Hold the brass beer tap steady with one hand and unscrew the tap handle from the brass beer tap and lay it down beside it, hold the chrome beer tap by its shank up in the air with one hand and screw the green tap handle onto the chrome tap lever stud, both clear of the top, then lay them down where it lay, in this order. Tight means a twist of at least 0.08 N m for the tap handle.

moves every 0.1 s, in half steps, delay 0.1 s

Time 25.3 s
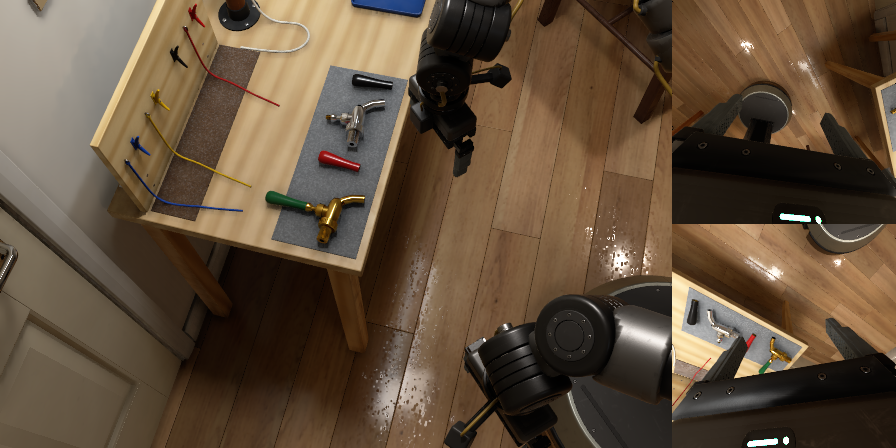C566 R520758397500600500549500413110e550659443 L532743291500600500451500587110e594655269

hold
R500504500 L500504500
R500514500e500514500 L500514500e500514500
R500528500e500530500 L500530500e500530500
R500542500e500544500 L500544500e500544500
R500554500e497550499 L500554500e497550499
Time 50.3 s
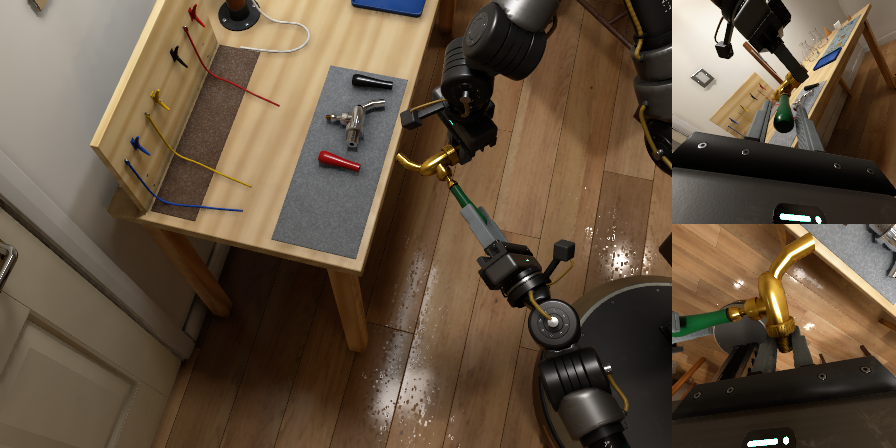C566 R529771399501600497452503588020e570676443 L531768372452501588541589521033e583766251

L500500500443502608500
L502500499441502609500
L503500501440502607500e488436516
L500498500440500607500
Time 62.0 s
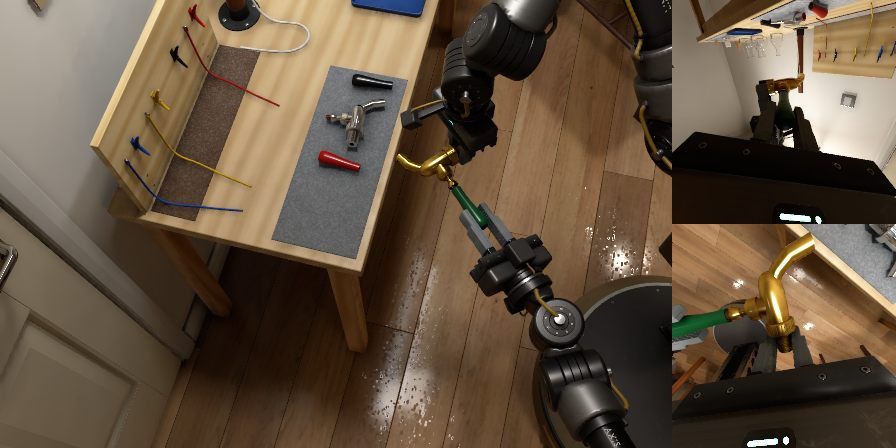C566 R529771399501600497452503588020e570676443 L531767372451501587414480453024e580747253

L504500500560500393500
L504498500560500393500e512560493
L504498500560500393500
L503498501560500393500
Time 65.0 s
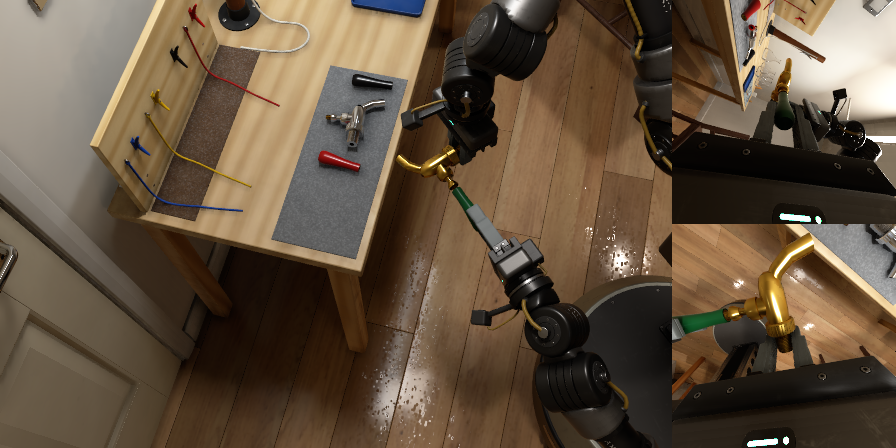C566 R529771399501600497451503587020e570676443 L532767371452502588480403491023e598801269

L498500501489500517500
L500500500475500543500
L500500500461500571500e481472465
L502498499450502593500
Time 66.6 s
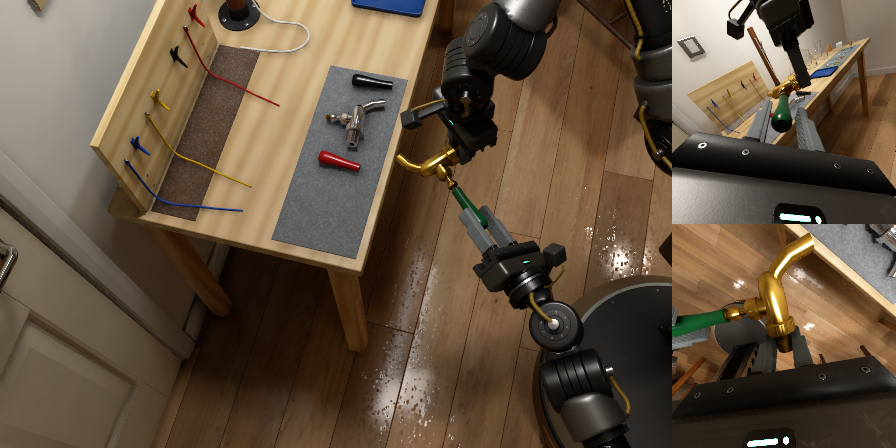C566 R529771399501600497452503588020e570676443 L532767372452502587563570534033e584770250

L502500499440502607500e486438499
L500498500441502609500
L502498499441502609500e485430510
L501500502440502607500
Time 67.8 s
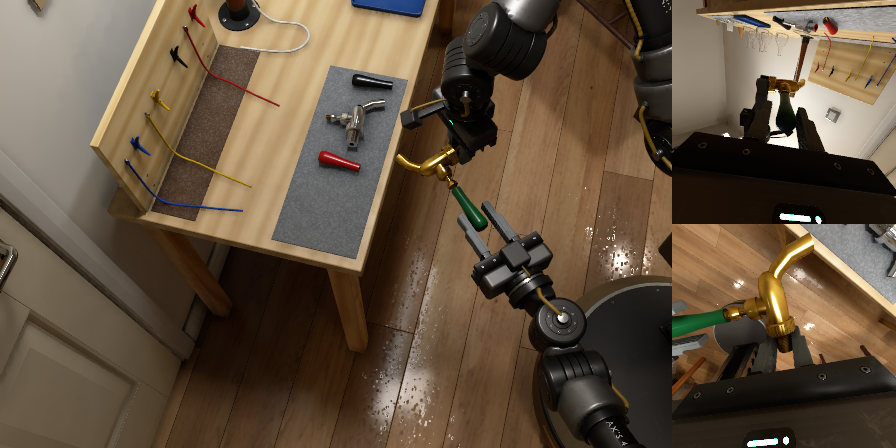C566 R529771399501600497452503588020e570676443 L532768372452502587413486452033e579740255

L502500499440502607500
L500500500440502607500
L500500500443504601500
L501498502451502590500
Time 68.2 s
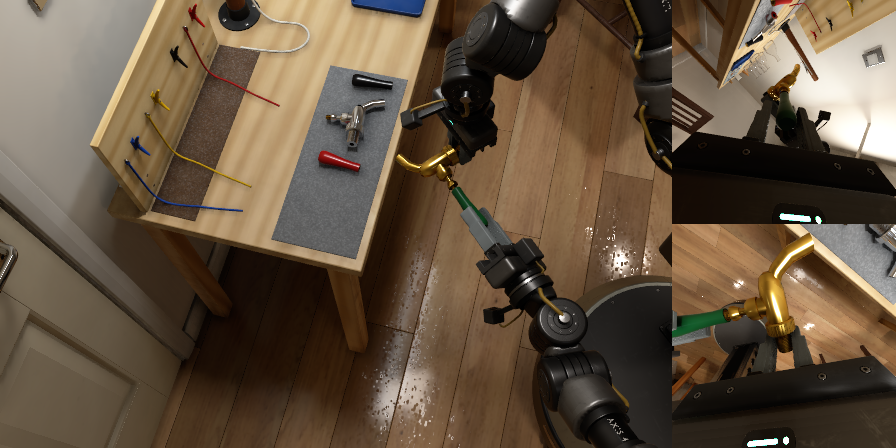C566 R529771399501600497452503588020e570676443 L532768371451502587450417474033e579735257

L502498499464502565466
L502500499481500536500
hold
L500500500499500503500
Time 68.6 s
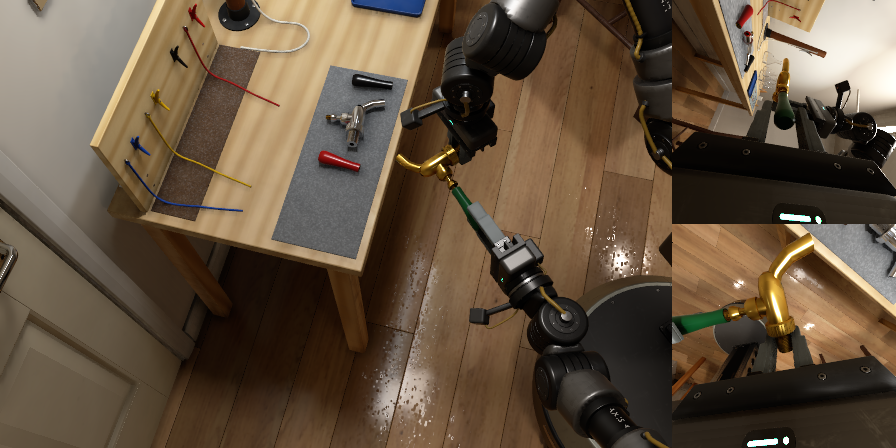C566 R529771399501600497452503588020e570676443 L532767371452502587493400499033e579729261

hold
hold
hold
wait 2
L502498499516500471500e500508496
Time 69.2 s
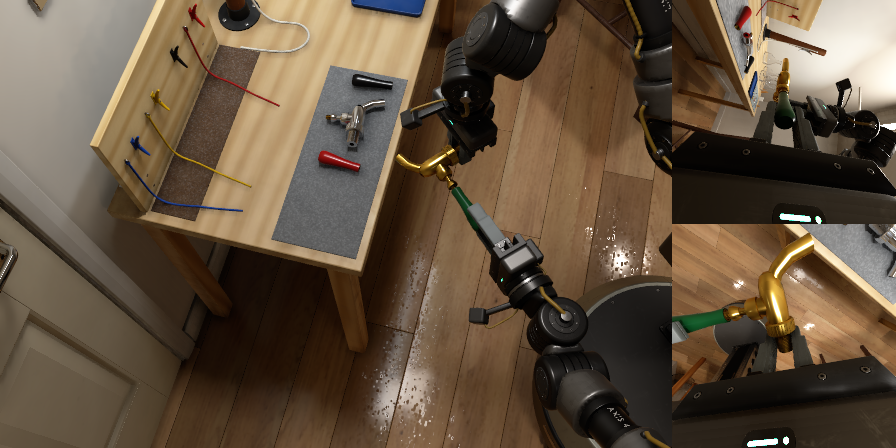C566 R529771399501600497452503588020e570676443 L532767372452502588494400499023e579729261

L502498499533498439500
L502500499548498413500
L502500499558498401500
L502500499559498395500e501560468
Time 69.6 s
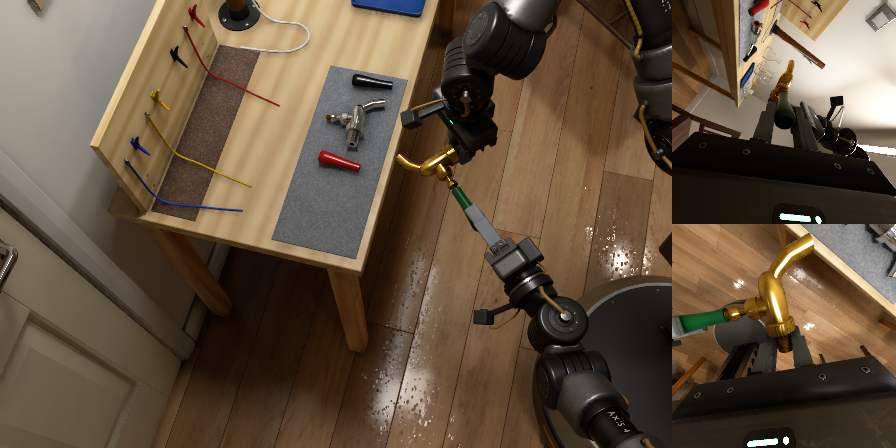C566 R529771399501600497452503588020e570676443 L532767372452503587461410481023e579733258

L502498499560498393500
L503500501560498393500
L503500501560498393500e507564480
L503500501561498390500
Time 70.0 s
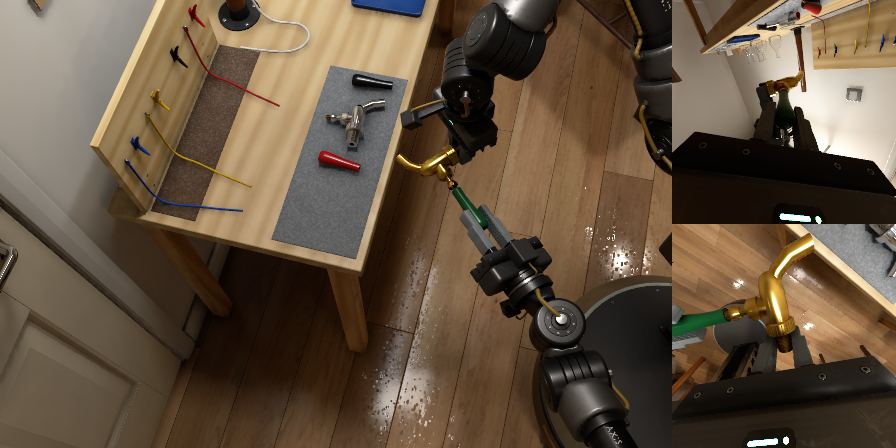C566 R529771399501600497452503587020e569676443 L532767371451502587417469454023e580745252

L503498501561500390500
L503498501562500392500e511562492
L503498501561500394500
L503498501562500392500
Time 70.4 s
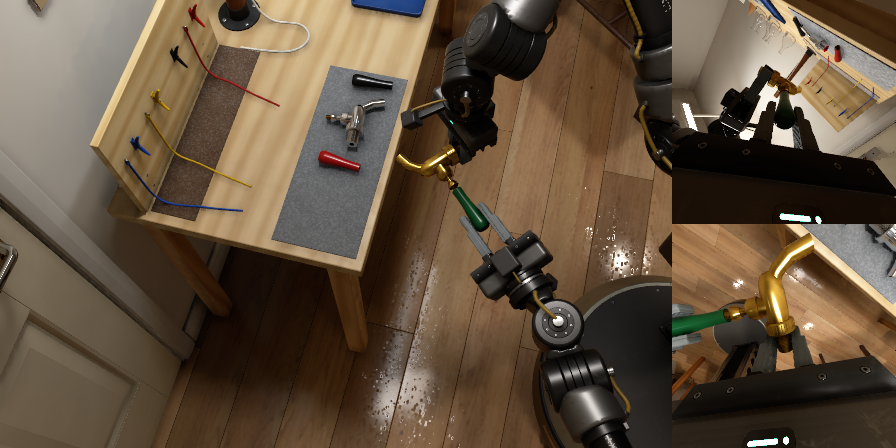C566 R529771399501600497452503587020e570676443 L532768371451502587425550457023e582758250

L505498502562500392500
L505496502562498392500e517562507
L504496503562498392500
L504496503561498394500
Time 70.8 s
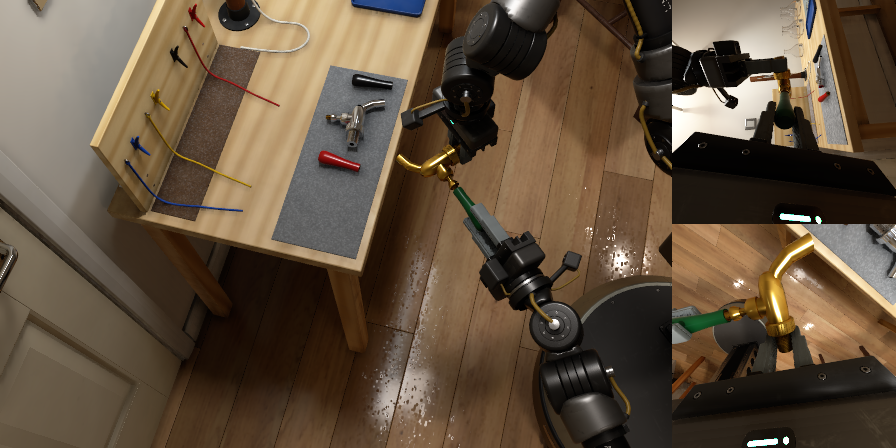C566 R529771399501600497451503587020e570676443 L532768371451503587484598488023e585770250

L502496504561498394500
L504496503561498394500e520556524
L501494502561498394500
L501496502563498393500
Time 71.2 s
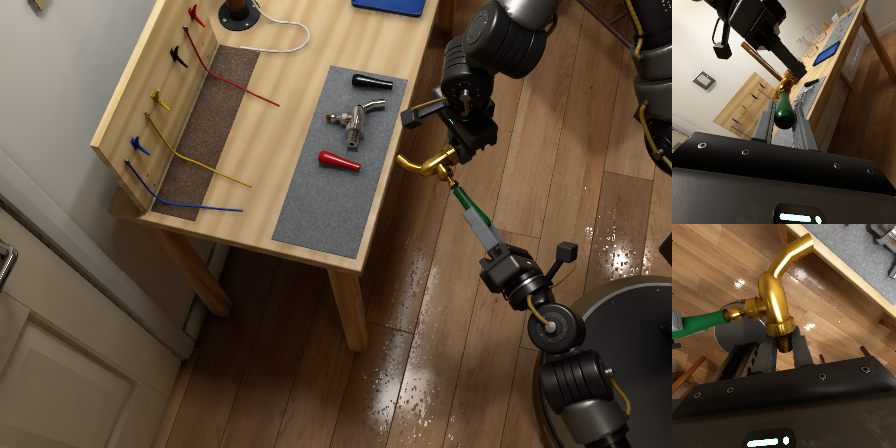C566 R529771399501600496451504587020e570676444 L532768371451503587553581527023e589781253

L501496502562498392500
L503496501562498392500e522548536
L503496501560498393500
L503496501560498393500
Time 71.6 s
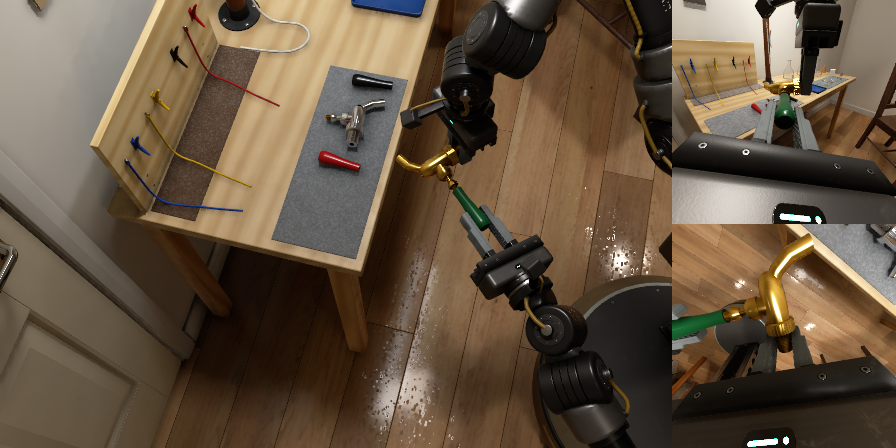C566 R529771399501600496452504587020e570677444 L532768371451502587587510548023e593792260

L503498501560498393500
L503498501562500392500e522532540
L502498499562500392500e513518525
L502498499562500392500e504506507
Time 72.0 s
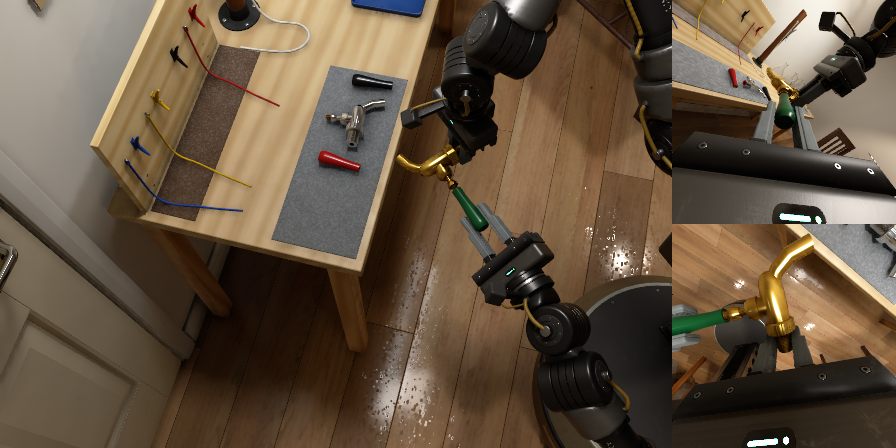C566 R529771399501600497452503587020e570676444 L532768371451503587564434538023e598800268

L503498496561498394500e500500496
L504498498555498404500e503504501
L503498496546498421500e503502496
L501498497530498450500
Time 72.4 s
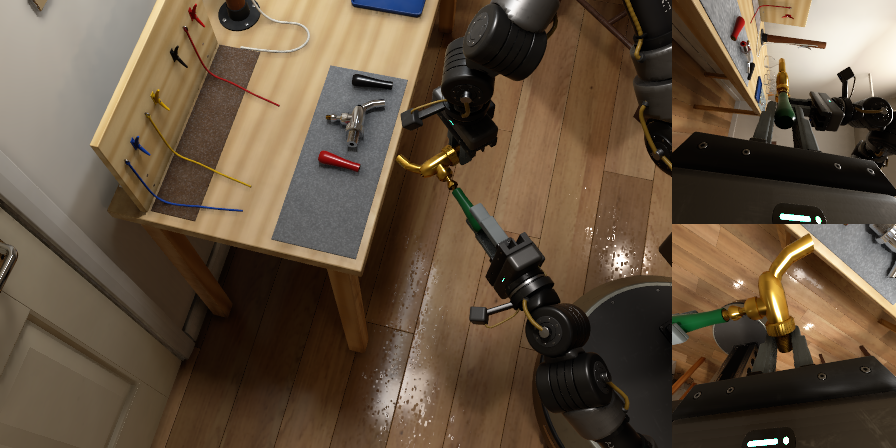C566 R529771399501600497451503587020e570676443 L532767371452503587501400504023e598800269

L501500497
Le500500496
hold
L501498497501500502500
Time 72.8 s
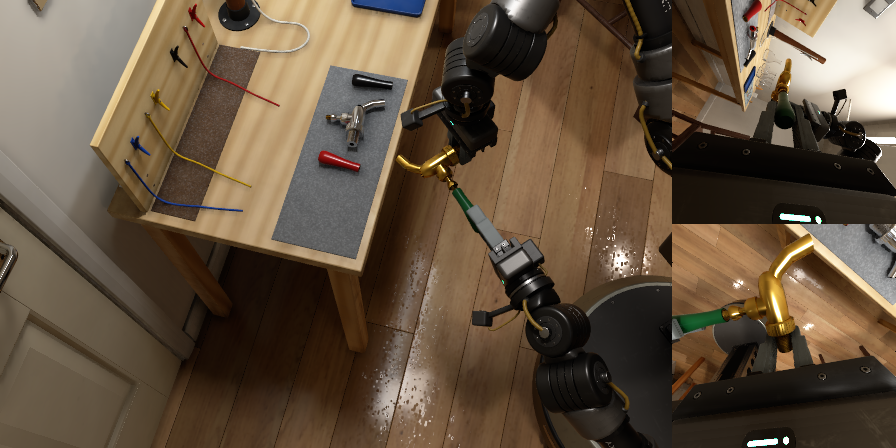C566 R529771399501600497451503587020e570676443 L532767371452503587479403491023e598800269

hold
hold
L499500498499500503510
L497500499496500509500
L497500499483502532500
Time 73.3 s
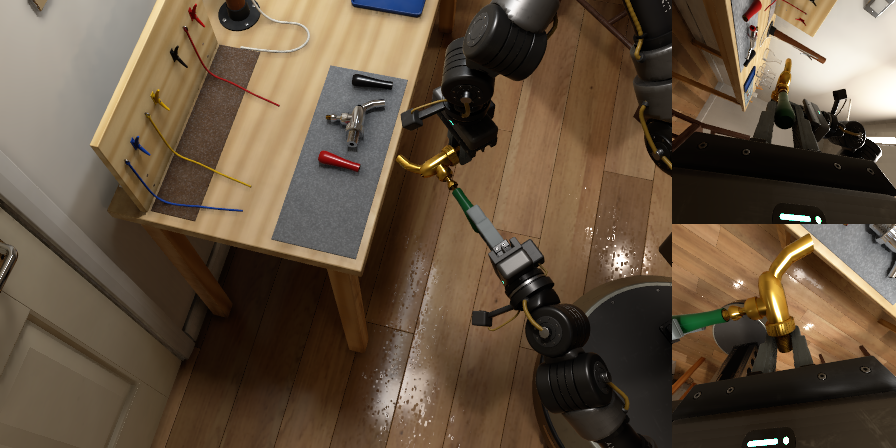C566 R529771399501600497451503587020e570676443 L532767371452503588479403492024e598800268

L498500501468502558500
L500500500454502584500
L502500499445502600500e477460458
L502500499442504607500
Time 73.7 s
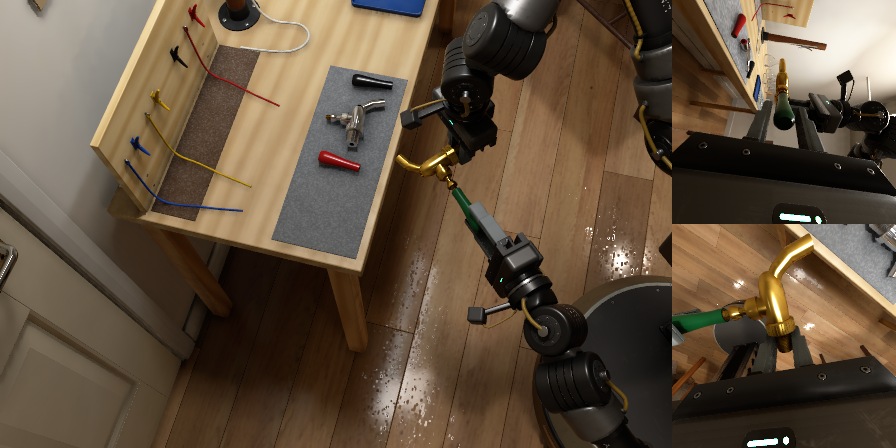C566 R529771399501600497452503588020e570676443 L532767371452503588514401510033e596796264

L502500499441504609500
L502500499441504609500e477450465
L502498499442502607500
L499498498442502607500e477442469
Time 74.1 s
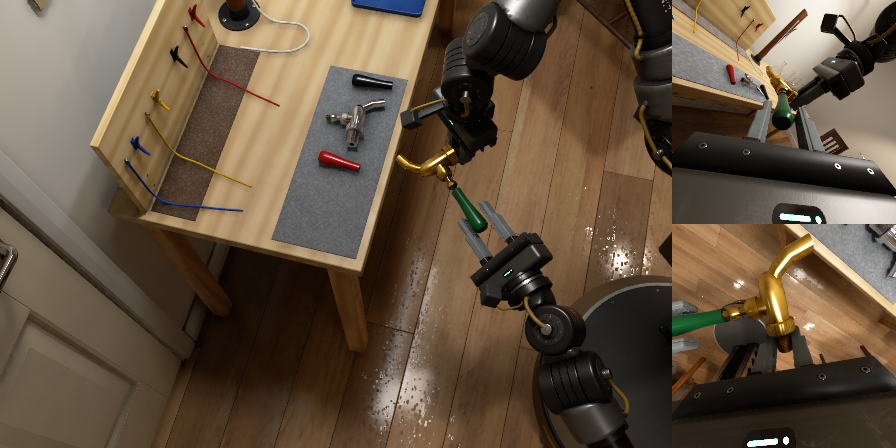C566 R529771399501600497452503588020e570676443 L532768371452503588573446541033e591787257

L500500500442504607500
L500500500441504609500
L502500499441502609500e482442483
L502498499441502609500
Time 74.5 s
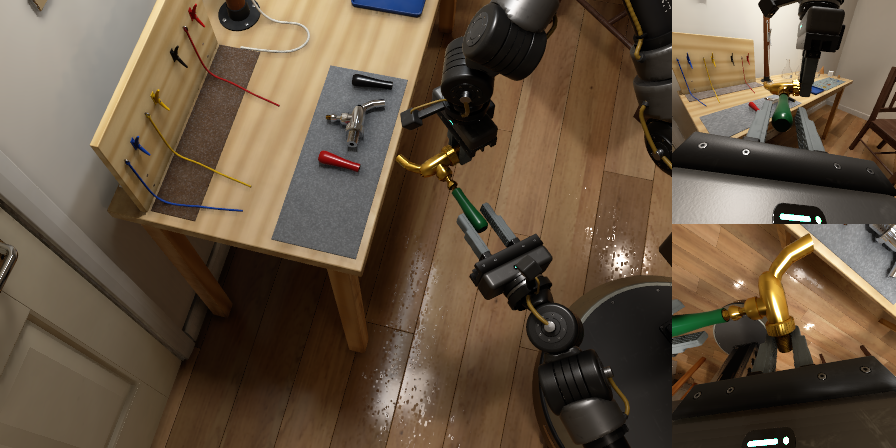C566 R529771399501600497452503588020e570676443 L532768371452503588585525546033e587777252

L502498499441502609500
L502500499440504607500e483436493
L500500500441504609500
L500500500441504609500e485432501
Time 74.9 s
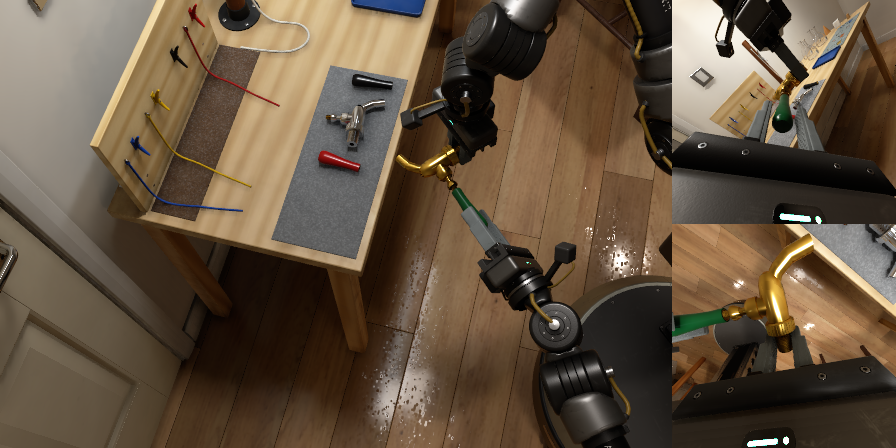C566 R529771399501600497452503588020e570676443 L532768371452503588541589520033e583765249

L501500502441502609500
L502498499441502609500
L503500501442502607500e490436515
L502500499441504609500
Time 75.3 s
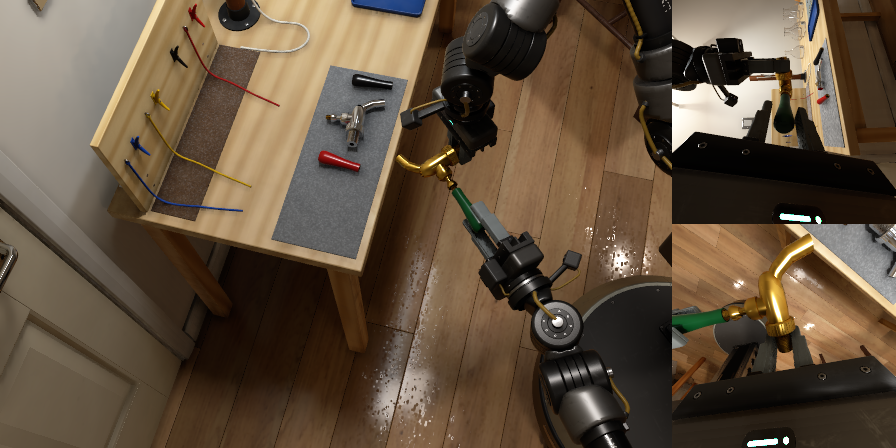C566 R529771399501600497452503588020e570676443 L532768371452503588470594481033e581752250

L501500502441504609500
L500500500441502609500
L500500500442502607500e496460518
L501498497441502609500e498480505
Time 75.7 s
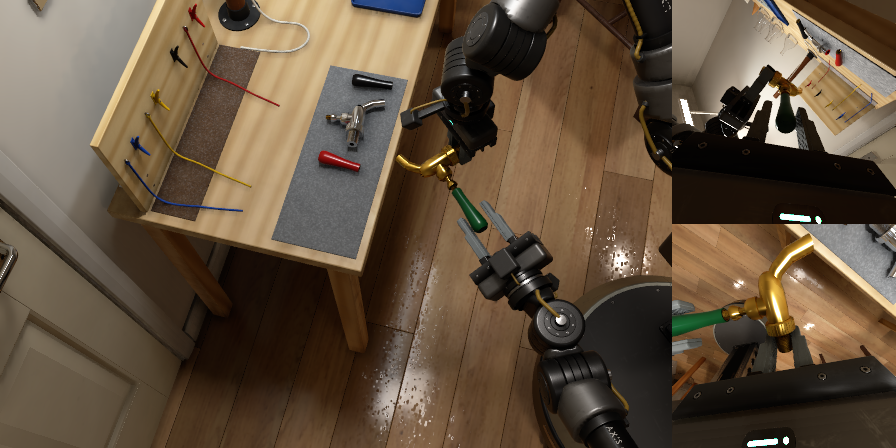C566 R529771399501600497452503588020e570676443 L532768371452502588419537455033e579741254

L502498499441504609500e500500500
L502500499441504609500e500506496
L500500500443504606500e499494503
L500500500448502596500
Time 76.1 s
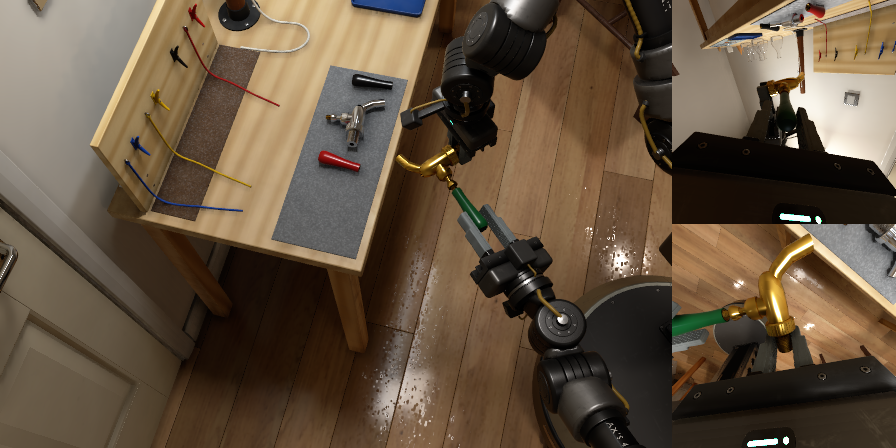C566 R529771399501600497452503588020e569676443 L532767371452502588421456458033e579739255

L501498502455502581467
L503498501473502551500
L502500499487500523500
hold
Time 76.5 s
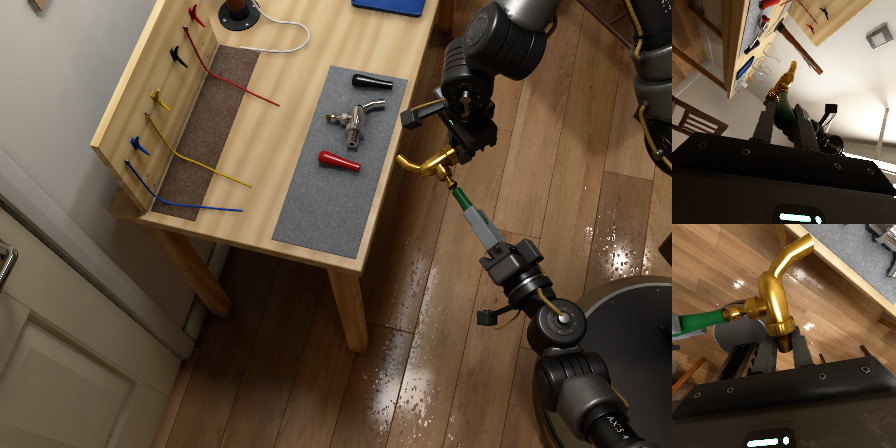C566 R529771399501600497452503588020e570676443 L532767371452502588458412480024e579734257

L499500498
L500500500500500500500
hold
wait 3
L502500499513500477500
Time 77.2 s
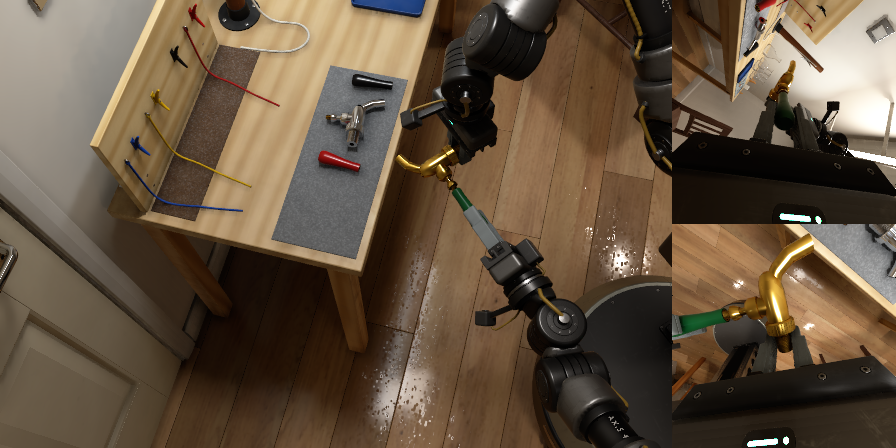C566 R529771399501600497452503588020e570676443 L532768371452502588460410481023e579734258

L502500499526498452500
L501500497542498423500e501536477
L501498497551498404500
L502498499558498396500
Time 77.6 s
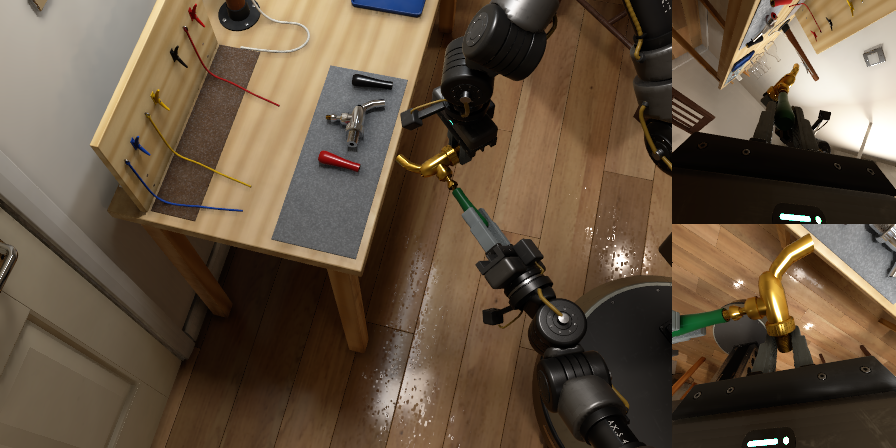C566 R529771399501600497452503587020e570676443 L532768371452503588438429468023e579738255

L503500501560496393500
L503500501560498393500e508564482
L502498499559498391500
L502498499560498393500
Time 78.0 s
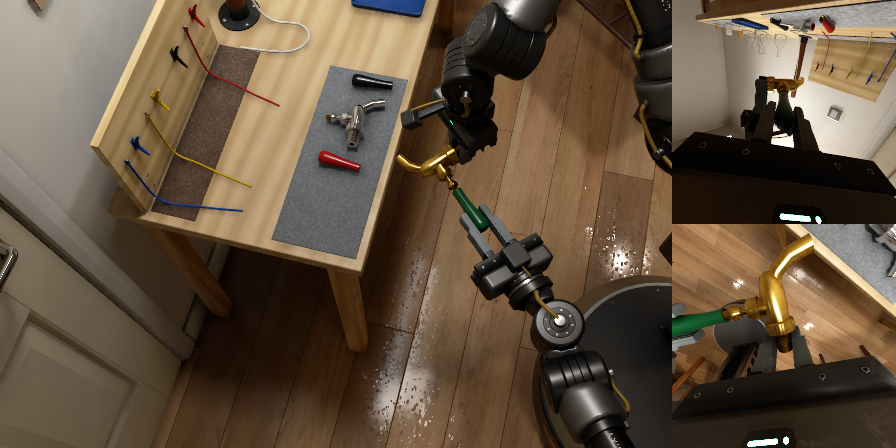C566 R529771399501600497452503587020e569676443 L532768371451503587413503451023e580750251

L503498501562498392500e512564493
L503500501562498392500
L503498501562498392500
L503498501560498393500
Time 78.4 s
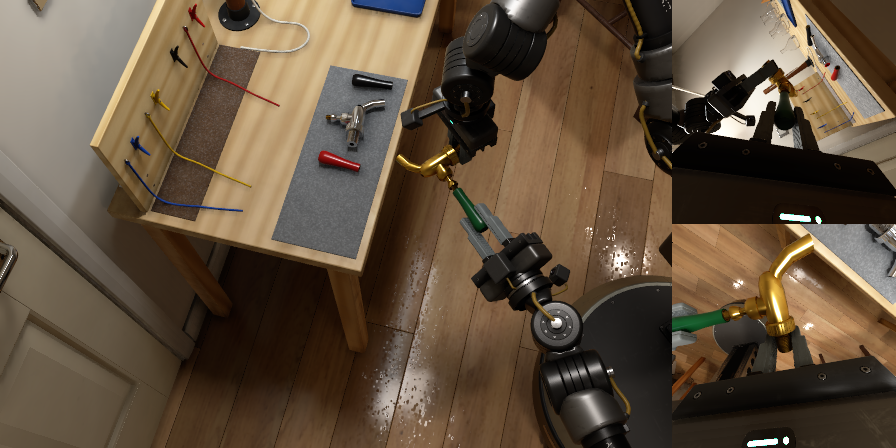C566 R529771399501600497452503587020e570676443 L532768371451503587444576466024e583762249

L503498501562498392500e518564508
L502498499561498394500
L502498499562498392500
L500496500560498393500e519558519
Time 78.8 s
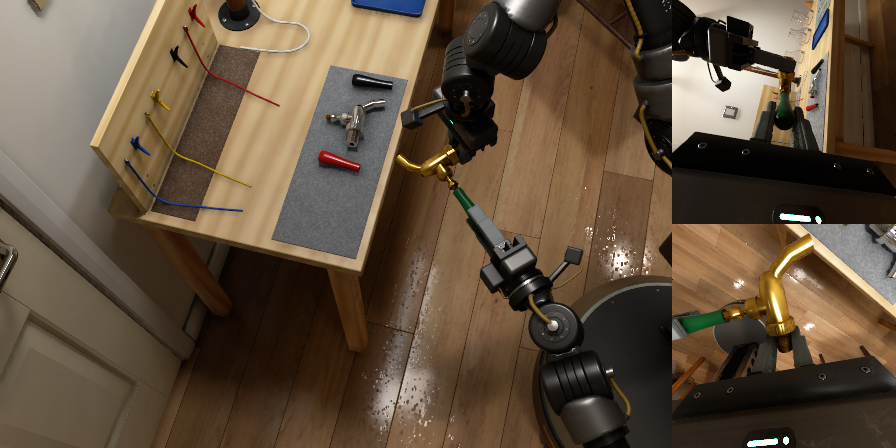C566 R529771399501600497451503587020e570676443 L532768371452503588513599503023e586774250

L501496502562496392500
L501498502560496393500
L502498499560496393500e522552529
L502498499560498393500
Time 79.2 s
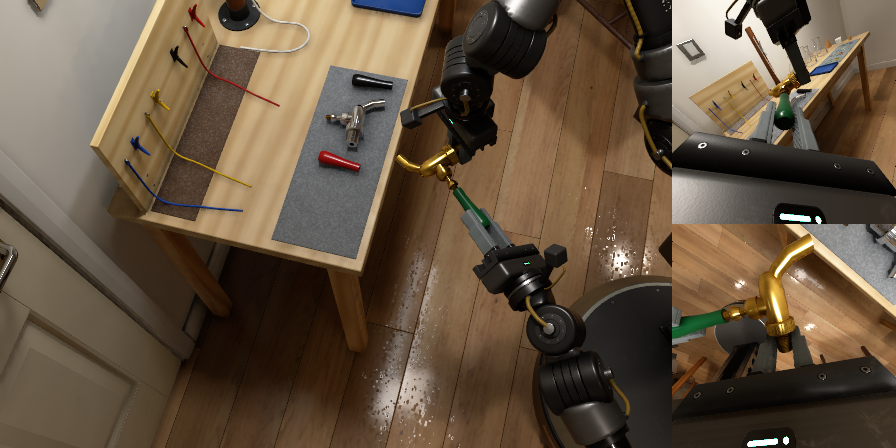C566 R529771399501600496452504587020e570677444 L532768371452503588573557538023e590786255

L502498499560498393500
L500498500560498393500
L500498500559498391500e523540542
L502498499559496391500
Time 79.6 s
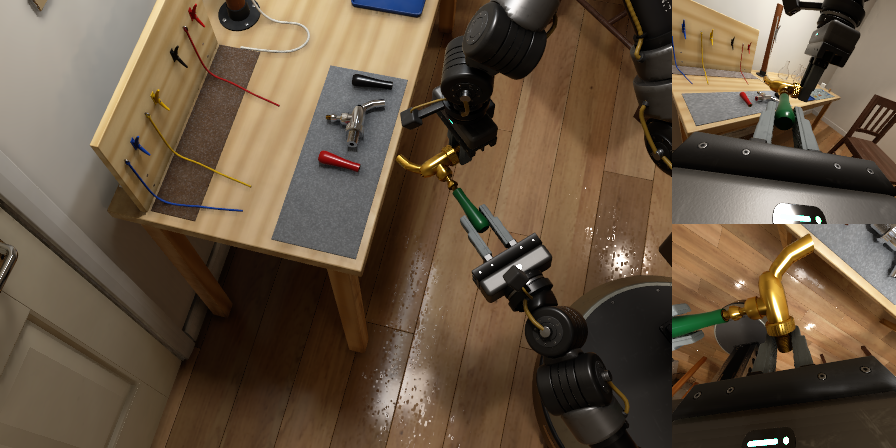C566 R529771399501600496452504588020e570677444 L532768371452503588585478547023e595795262

L504498498560496393500e517526532
L504498498561498394500e511516517
L503498496560498397500e505508504
L504498495553498408500e503502496
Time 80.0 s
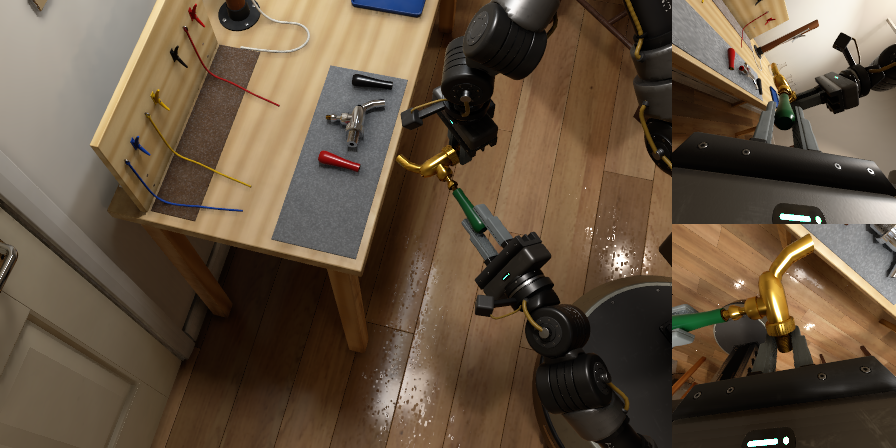C566 R529771399501600497451503587020e570676443 L532768371452503587542413526023e598800269

L504498495540498431500e501500493
L503498496524500460500
hold
hold
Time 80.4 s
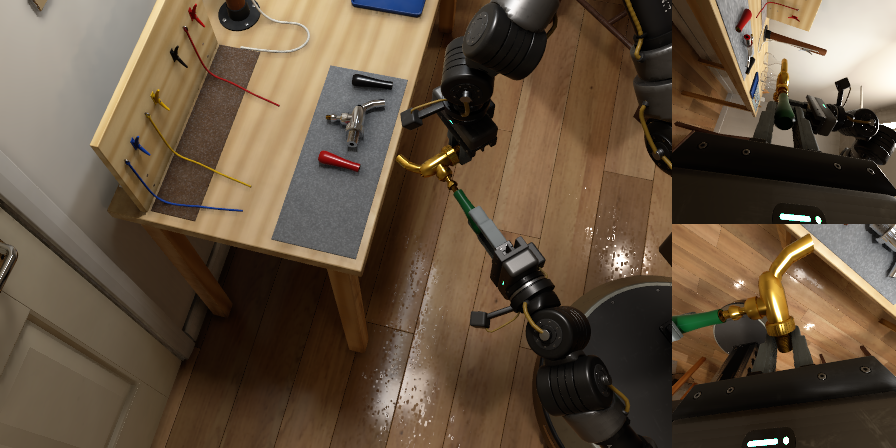C566 R529771399501600497452503588020e570676443 L532767370452503588493400499023e598800268

hold
L506498490
R499498498 L510498481
R494500497500508500500 L517498468
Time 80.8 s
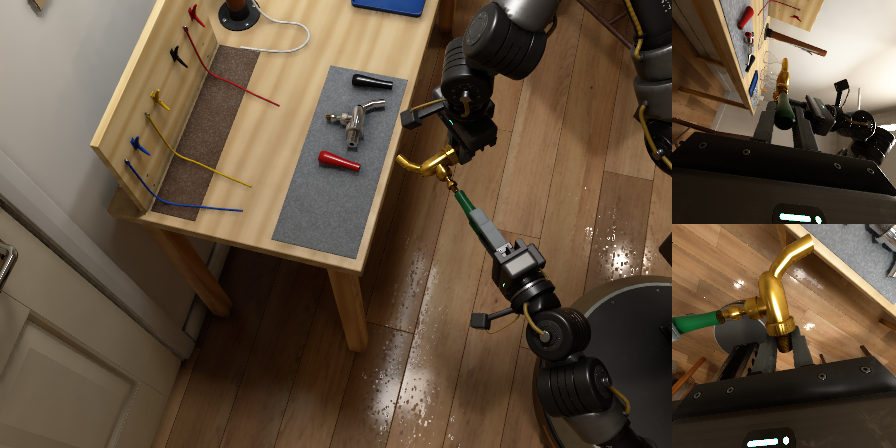C566 R529771399501600497452503588020e570676443 L533767369452503588492400499023e598801268

R487502493500516500500 L520500462
R475508491500530500500 L520498466
R464512488502542499500 L514500475
R456516485501552497500 L507498487
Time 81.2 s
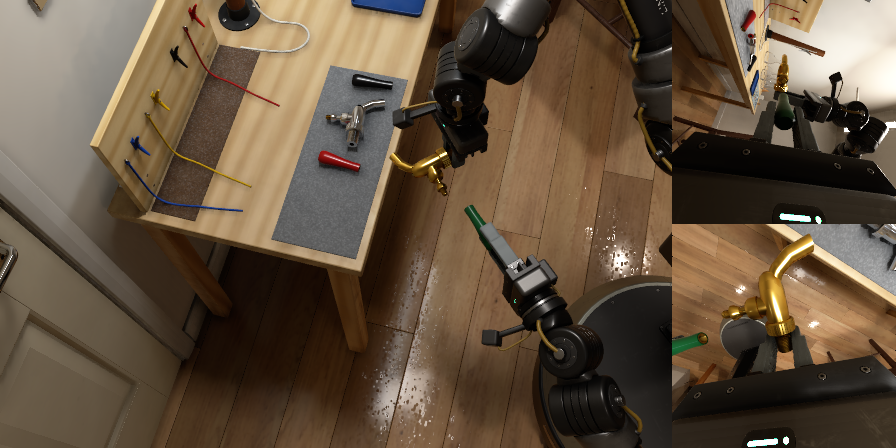C566 R526772398501600497465503594020e567677442 L536767363452503588492400499023e601803262

R453518484501556497500 L502500495
R452518483502558499500
R452516483502558499500
R451516481502558499500
